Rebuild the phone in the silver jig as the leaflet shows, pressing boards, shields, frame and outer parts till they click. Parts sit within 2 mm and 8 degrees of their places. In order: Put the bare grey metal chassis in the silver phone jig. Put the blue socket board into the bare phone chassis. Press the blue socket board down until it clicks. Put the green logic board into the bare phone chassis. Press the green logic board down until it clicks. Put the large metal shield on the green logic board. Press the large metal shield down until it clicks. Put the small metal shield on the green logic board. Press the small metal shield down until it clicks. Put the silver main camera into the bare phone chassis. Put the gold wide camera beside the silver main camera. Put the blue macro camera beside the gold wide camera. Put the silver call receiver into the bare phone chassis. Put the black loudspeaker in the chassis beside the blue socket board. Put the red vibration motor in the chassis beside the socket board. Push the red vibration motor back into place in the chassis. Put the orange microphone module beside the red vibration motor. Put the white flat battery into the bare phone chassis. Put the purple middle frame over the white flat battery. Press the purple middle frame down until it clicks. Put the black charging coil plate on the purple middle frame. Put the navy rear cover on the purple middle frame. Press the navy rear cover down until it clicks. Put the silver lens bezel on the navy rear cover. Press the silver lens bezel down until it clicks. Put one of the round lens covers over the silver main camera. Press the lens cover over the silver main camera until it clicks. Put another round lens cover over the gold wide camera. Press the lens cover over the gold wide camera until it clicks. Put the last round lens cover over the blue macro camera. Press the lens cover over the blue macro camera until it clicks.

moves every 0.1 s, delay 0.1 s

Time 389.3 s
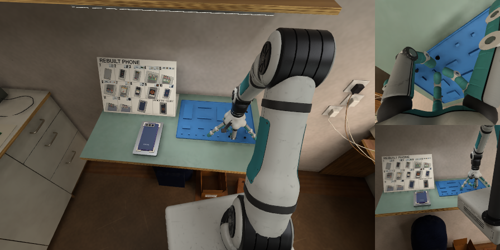C553 R553692386500600500508500600021t500482632i612464629m511515633r489515633l388463629e545549324

hold
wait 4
R501504499t500503500m498497499r502498500
R501509499t500503498i499500501m498497497r502497498l501501501
R501511499t500501500i501500500m499499499r501499500l499500500
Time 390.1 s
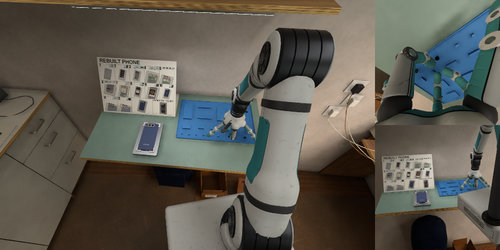C553 R553693386500600500508500600018t500483632i612464629m510514633r490514633l388463629e545550326

R500511499t500501500m499499500r500499500
R500511498t500504498i496501503m497496498r502496498l503501503
R500511499t500500501i499500500m500500501r500500501l501500500
R501510499t500501499i501500499m499499499r501499499l501500501
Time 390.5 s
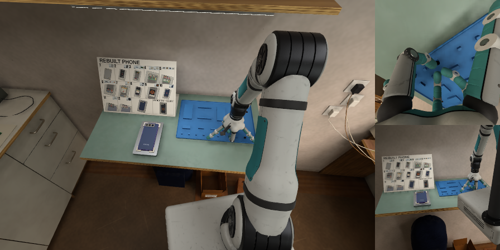C553 R553698386500600500508500600012t500486631i610464632m508511631r492511631l388464630e546552329

R501508499t500498502i502499498m501502502r499502501l498499498
R500504499m501501501
R500501499t500499501i504499496
Ri504499496
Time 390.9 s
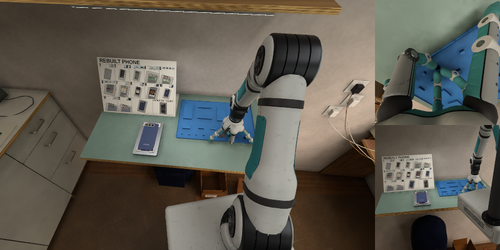C553 R553702386500600500508500600015t500485632i608465633m509512632r491512632l387463629e546554330

hold
Rt500502500m499499500r501499500
Rt500505500m497496500r503496500
hold
Rt500505500m497496500r503496500
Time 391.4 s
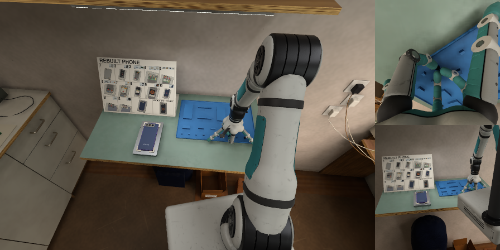C553 R553702386500600500508500600008t500488632i608465633m507510633r493510632l387463629e546554330

Rt500505500m497496500r503496500
Rt500501500m499499500r501500500
Rt500501498i503499497m499499498r501499498l503501502
Ri502499498l504502504
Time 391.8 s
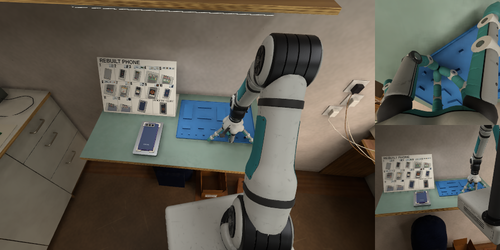C553 R553701386500600500508500600007t500489633i608465633m507509634r493509633l388463629e546554330

Ri501499499l504502504
Ri501500499
Rl504501503
hold
R501497499
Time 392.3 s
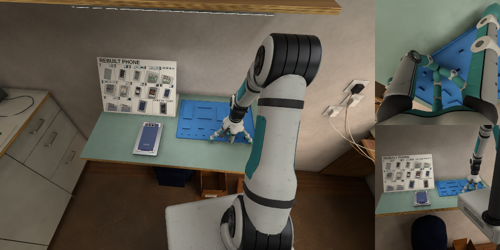C553 R553702386500600500508500600007t500489632i606466635m507509633r493509633l393465634e546554330

R501495499l501500501
R500493499
R500494499
R500496499
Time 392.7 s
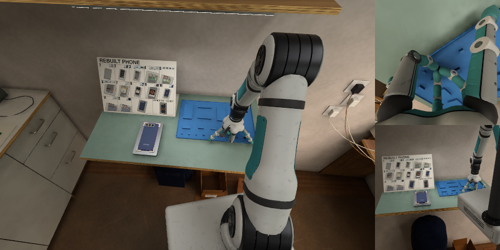C553 R553700386500600500508500600007t500489632i606466636m507509633r493509633l394466635e546553329

hold
hold
R494493500
R484487501
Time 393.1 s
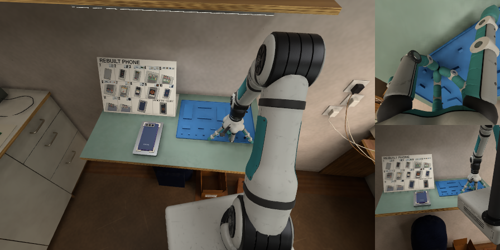C553 R552699386500600500508500600007t500489632i606466636m507509633r493509633l394466635e545552328

R469485504
R456487506
R449491507
R447494507
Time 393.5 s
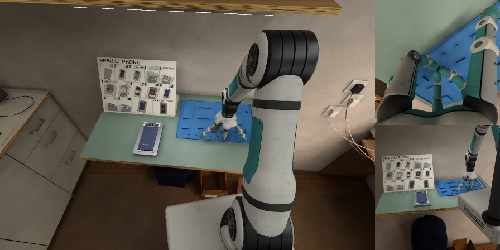C553 R537693389501600500508500600007t500489632i606466636m507509633r493509633l394466635e536550326

R448495507
R448496507
R448496507
R447496507
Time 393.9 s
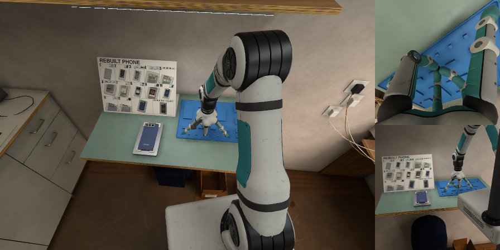C553 R515692392501600500508500600007t500489632i606466636m507509633r493509633l395466635e526552327

R448497507
R448499507
R448500507
R448500507
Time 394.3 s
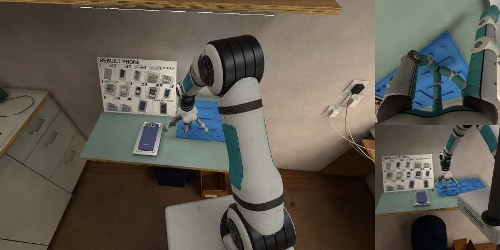C553 R492691395501600500508500600007t500489632i606466636m507509633r493509633l395466635e515556329

R448500507
R448501507
R449501507
R449502507
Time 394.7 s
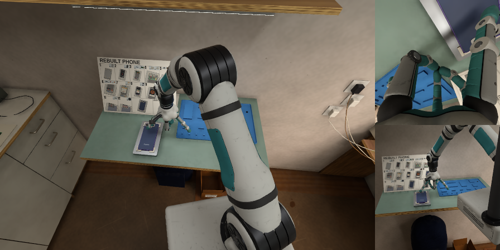C553 R469692398501600500508500600007t500489632i606466636m507509633r493509633l395466635e505564331

R451503507
R454504506
R466505504
R479506502
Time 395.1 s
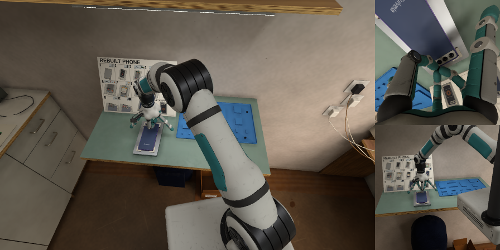C553 R448694401501600500508500600007t500489632i606466636m507509633r493509633l395466635e495574332

R490504501
R496501501
hold
R501499499
